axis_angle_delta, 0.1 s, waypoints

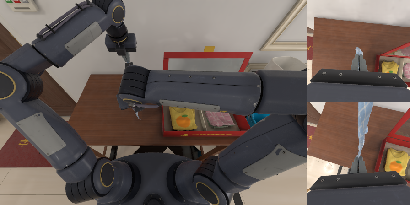R 319 77 263, 42 17 -89, 36 -93 0, 2. L 526 126 329, 33 -1 -94, 0 -100 1, 2. Base. Head 0 54. Camera 45 1 650, 58 0 -81, 0 -100 0

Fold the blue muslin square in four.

right position: -0.5 0.2 1.7; rotation: -0.16 0.75 -0.64 12.5; gripper: 0.0
left position: 0.6 -1.5 -1.5; rotation: -0.01 1.00 -0.02 4.5; gripper: 0.0
base: 0.0 0.0 0.0
head: 0.8 0.0
